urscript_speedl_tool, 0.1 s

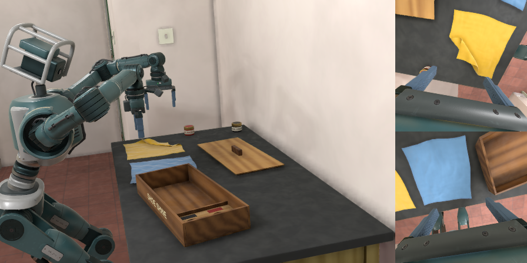R -243 415 1618, 0 100 0, 22 0 -98, 110. L -202 421 2072, -1 100 0, -97 -1 -23, 110. Base. Camera 605, -2 26 97, 100 8 0

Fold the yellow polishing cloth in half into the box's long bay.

speedl(in_tool([0.011, -0.035, 0.005, 0.00, 0.00, 0.17]), a=5) # right
rq_move(0) # right
speedl(in_tool([0.000, 0.001, 0.020, 0.00, 0.00, 0.00]), a=5) # left
rq_move(0) # left
set_base([0.000, 0.000, 0.00])
